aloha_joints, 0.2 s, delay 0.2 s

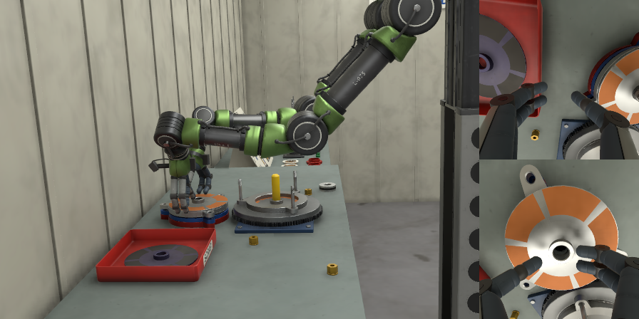R joints -15 36 60 35 -76 117, 679 5 70, 0 1 -100, -26 -97 -1, 45, tips 0 -32 130, 12 31 131, -12 31 131. L joints 3 36 64 43 -99 94, 680 178 95, 0 -4 -100, 0 -100 4, 36, tips 0 27 145, 12 -26 147, -12 -26 146. Torso joints 673. Base. Camera 301 1611 519, 15 -97 -20, -99 -14 -6
[0.059, 0.632, 1.115, 0.745, -1.732, 1.644, 0.29, 0.000, 0.027, 0.145, 0.012, -0.026, 0.147, -0.012, -0.026, 0.146, -0.262, 0.637, 1.039, 0.619, -1.327, 2.047, 0.36, 0.000, -0.032, 0.130, 0.012, 0.031, 0.131, -0.012, 0.031, 0.131, 0.673, 0.000, 0.000, 0.000]

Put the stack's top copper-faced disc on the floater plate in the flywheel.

[0.059, 0.631, 1.117, 0.745, -1.732, 1.645, 0.29, 0.000, 0.028, 0.146, 0.012, -0.027, 0.147, -0.012, -0.026, 0.146, -0.262, 0.641, 0.975, 0.620, -1.280, 2.011, 0.36, 0.000, -0.032, 0.129, 0.012, 0.031, 0.130, -0.012, 0.031, 0.130, 0.673, 0.000, 0.000, 0.000]
